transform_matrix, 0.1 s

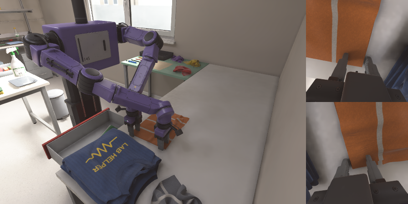R 590 -7 794, 0 4 -100, -10 99 4, 44. L 407 -23 794, 0 4 -100, 9 -99 -4, 44. Base. Camera 935 -549 1416, -52 69 -50, 79 61 0
right matrix: -0.995 -0.095 -0.001 0.590 -0.095 0.995 0.043 -0.007 -0.003 0.042 -0.999 0.794; gripper: 0.044
left matrix: 0.996 0.091 -0.002 0.407 0.091 -0.995 0.042 -0.023 0.002 -0.042 -0.999 0.794; gripper: 0.044
base: 0.000 0.000 0.000

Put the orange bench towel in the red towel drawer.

right matrix: -0.995 -0.095 -0.001 0.590 -0.095 0.995 0.034 -0.007 -0.002 0.034 -0.999 0.793; gripper: 0.038
left matrix: 0.996 0.091 -0.002 0.407 0.091 -0.995 0.042 -0.022 0.002 -0.042 -0.999 0.793; gripper: 0.038
